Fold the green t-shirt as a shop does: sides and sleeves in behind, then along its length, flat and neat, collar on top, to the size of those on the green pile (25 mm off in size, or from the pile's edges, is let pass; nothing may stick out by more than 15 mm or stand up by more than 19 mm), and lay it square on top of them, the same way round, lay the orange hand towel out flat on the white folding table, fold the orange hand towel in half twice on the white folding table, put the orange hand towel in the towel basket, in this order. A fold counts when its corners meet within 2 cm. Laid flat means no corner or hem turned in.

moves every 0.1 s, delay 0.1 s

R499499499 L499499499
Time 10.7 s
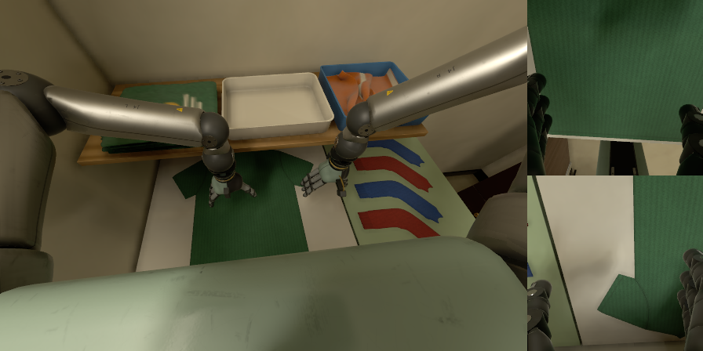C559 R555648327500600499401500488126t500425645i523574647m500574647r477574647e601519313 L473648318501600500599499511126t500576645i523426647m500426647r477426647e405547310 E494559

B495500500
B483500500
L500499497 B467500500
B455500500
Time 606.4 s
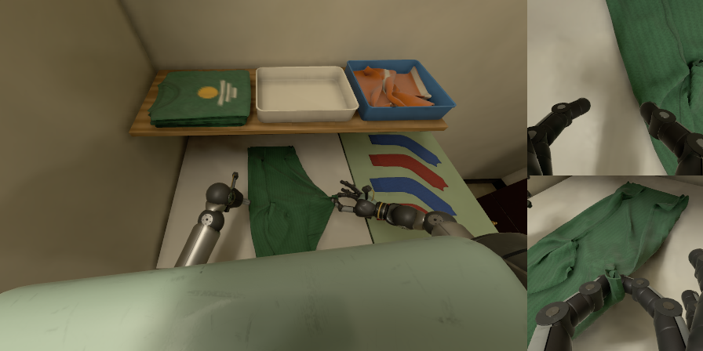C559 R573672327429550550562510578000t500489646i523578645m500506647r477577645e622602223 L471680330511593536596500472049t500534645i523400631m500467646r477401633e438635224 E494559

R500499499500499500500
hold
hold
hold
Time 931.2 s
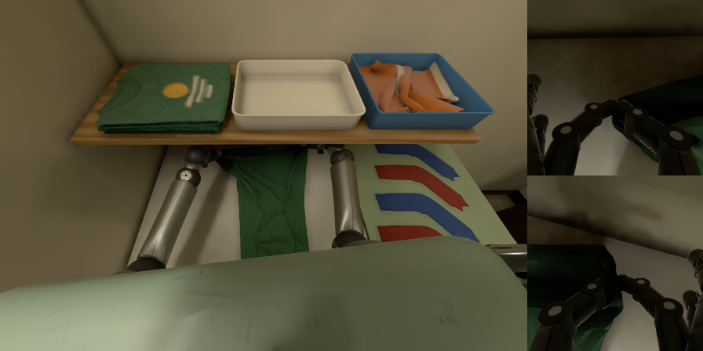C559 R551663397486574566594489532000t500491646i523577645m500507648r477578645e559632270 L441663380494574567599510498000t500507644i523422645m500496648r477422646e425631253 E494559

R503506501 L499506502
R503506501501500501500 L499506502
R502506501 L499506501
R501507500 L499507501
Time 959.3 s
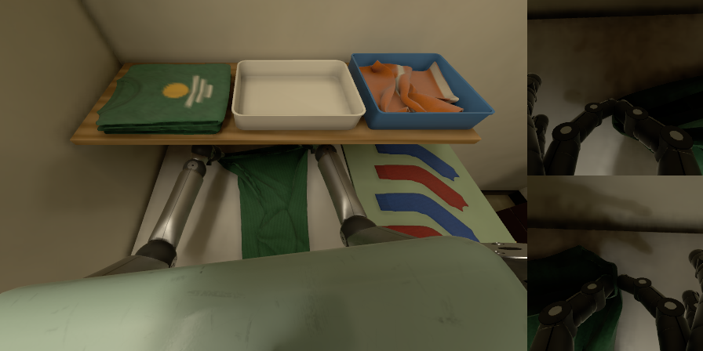C559 R553674402503582558599489510000t500491646i523578645m500509648r477578645e565628279 L441673385493582557599510497000t500507644i523422645m500496648r477422646e430629263 E494559

R502495502502496500500 L499496498502500500500
R501494501502496501500 L499496498502500500500
R501496500501497501500
hold
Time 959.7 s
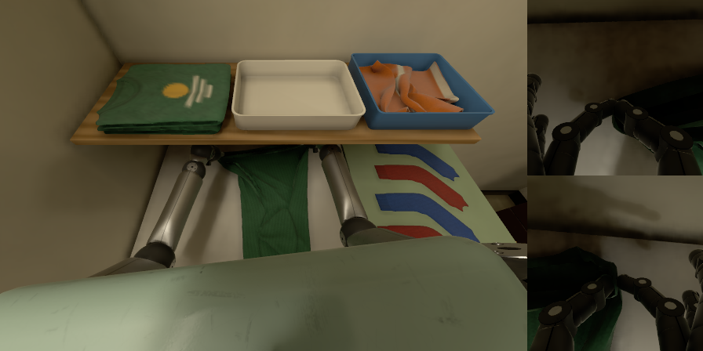C559 R554672403500580560598489515000t500491646i523578645m500509648r477578645e565628278 L441672385493581559599511497000t500507644i523422645m500496648r477422646e429629261 E494559

L500499499
hold
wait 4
R500496497501500500500 L501496499501500500500
R501493496502500500500 L502493498502500500500
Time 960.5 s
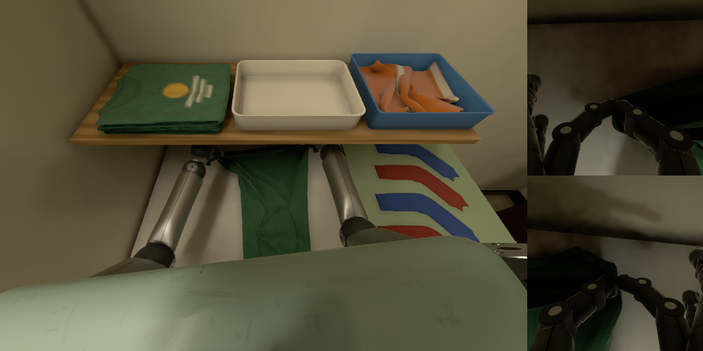C559 R554672403499580560598490515000t500491646i523578645m500509648r477578645e565628278 L441672385493581559599511497000t500507644i523422645m500496648r477422646e429629261 E494559

R502491495502499500500 L502492497503501500500
R502490495503499500500 L503492498503501500500
R503492494503499500500 L504491499503501500500
R504492495503499500500e505502494 L505491499503502500500
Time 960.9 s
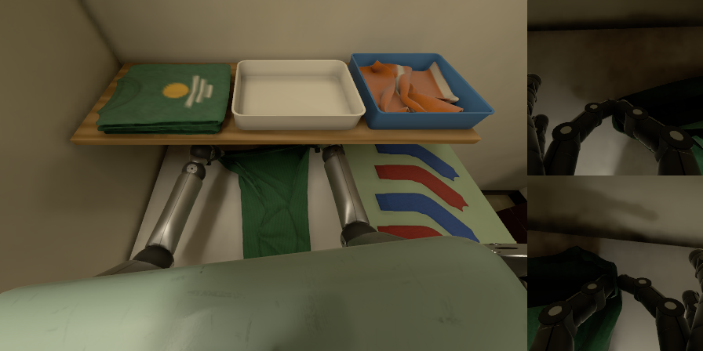C559 R555668401499578563598489515000t500491646i523578645m500509648r477578645e565629276 L442669384493578562599511497000t500507644i523422645m500496648r477422646e428630260 E494559

R504492495e505501495 L505492499503502500500
R505493494502499500500 L506493499
R506493494502499501500 L506493500502501500500
R507494494 L506493501502502500500
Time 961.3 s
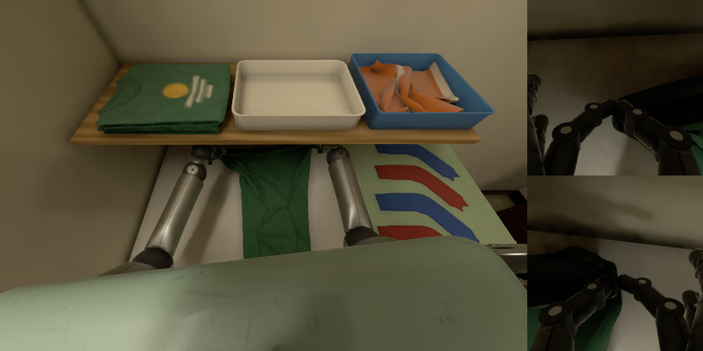C559 R557665399498576565598489516000t500491646i523578645m500509648r477578645e567630272 L445666384495576565599511495000t500507644i523422645m500496648r477422646e428630259 E494559

R508494494501499500500 L506495502
R508495494501498500500 L507495503501501499500
R508495495 L508495503501501499500
R508496495501499500500 L507495503501501500500
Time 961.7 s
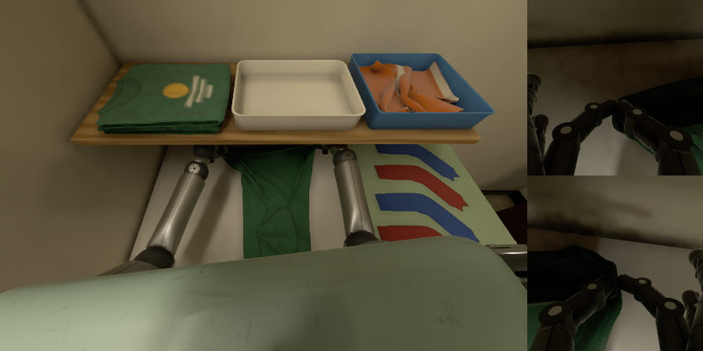C559 R561663397496575566598489518000t500491646i523578645m500508648r477578645e566631269 L448663386497575566599510493000t500507644i523422645m500496648r477422646e429630260 E494559

R508497495501499500500 L506496504501501500500
R507498495501499500500 L506497503501501500500
R504498497 L504498501
hold
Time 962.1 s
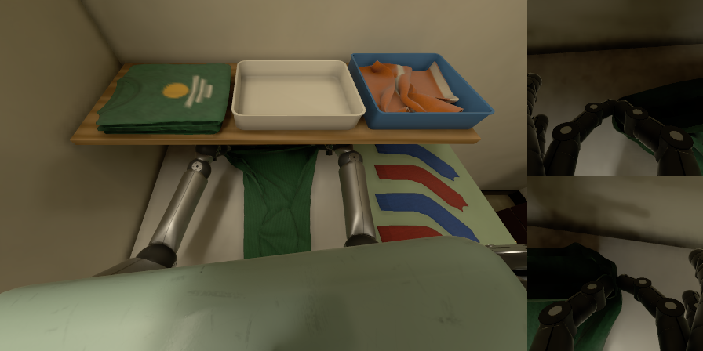C559 R563663395495574567598489519000t500491646i523578645m500508648r477578645e566632267 L451662388498574567599510492000t500507644i523422645m500496648r477422646e430629261 E494559

hold
hold
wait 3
R500502500 L499503500e497499503
R501506501 L499507501
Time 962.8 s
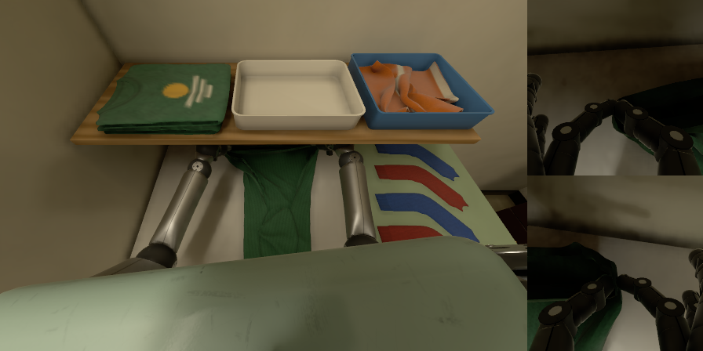C559 R563663395495574567598489519000t500491646i523578645m500508648r477578645e566632268 L451662388498574567599510492000t500507644i523422645m500496648r477422646e429629261 E494559

R501508502 L498508502
R500508501501500501500 L499508502
R500508501 L499508502501501500500
R500508501t500535476 L499509501
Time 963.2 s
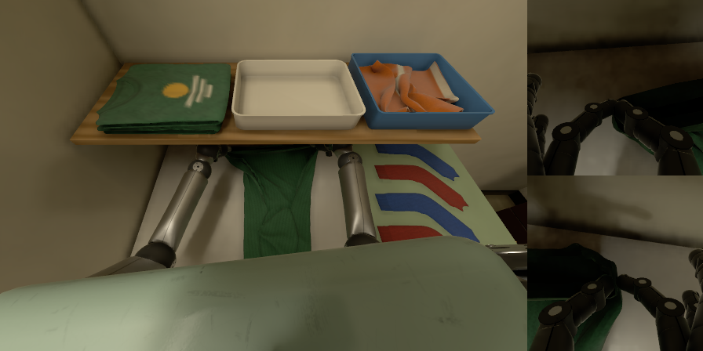C559 R564666396495574567598489519000t500491646i523578645m500508648r477578645e567632268 L450666389498574567599510492000t500507644i523422645m500496648r477422646e429629262 E494559

R500508501 L499509501
R500509500 L500510502
R499510500 L500510502
R499512500 L500511501
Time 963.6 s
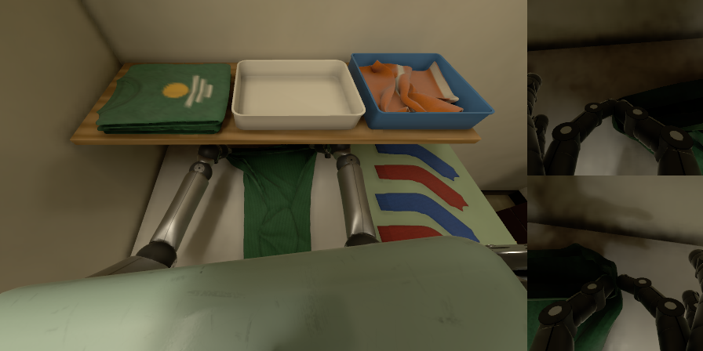C559 R564670397495574567598490519000t500491646i523578645m500508648r477578645e567632268 L450670390498574568599511491000t500507644i523422645m500496648r477422646e430629262 E494559

R499511501 L500511501
R499510501 L501510502
R497508501 L503508503499500500500
R495507502499500500500 L505507505
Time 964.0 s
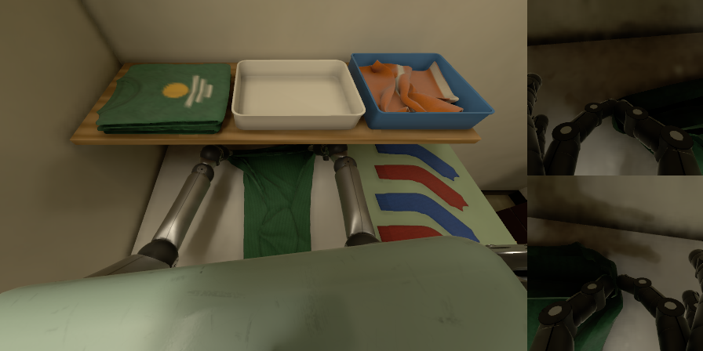C559 R563676398495574567598490519000t500491646i523578645m500508648r477578645e567631269 L451676391498574567599511491000t500507644i523422645m500496648r477422646e431628264 E494559

R491506503498500499500 L508506506498499500500
R487504504497500499500 L511504507498499500500
R487500504e499496510 L511500506498499500500
R488497503498501500500 L510497505498499501500
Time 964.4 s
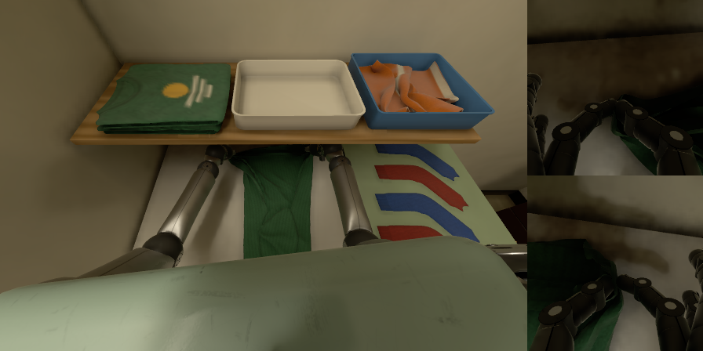C559 R560678399496576565598489519000t500491646i523578645m500508648r477578645e566631271 L454678394497575566599510492000t500507644i523422645m500496648r477422646e434627268 E494559

R490493502498502500500 L510492504498499501500
R489490503 L510490504498498500500
R489489502499502499500 L510489504
R489489502498502499500 L510489504499498500500
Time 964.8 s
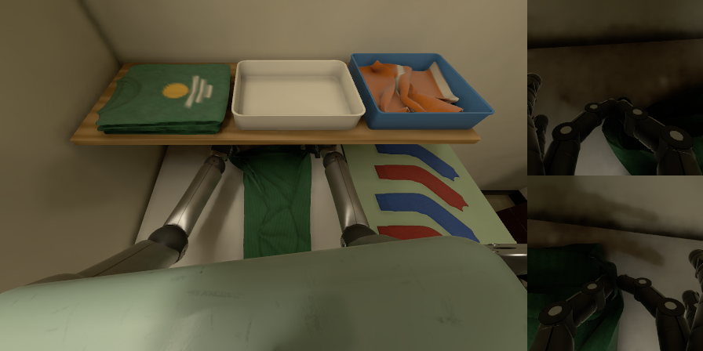C559 R555676401497577563598490517000t500491646i523578645m500508648r477578645e565630274 L459676397496578563599511494000t500507644i523422645m500496648r477422646e438625273 E494559

R490489501498502500500 L509489503499498500500
R490489501499502500500 L510490503499499500500
R491490500499502500500 L509491502498498500500
R491491500499502500500 L509490502
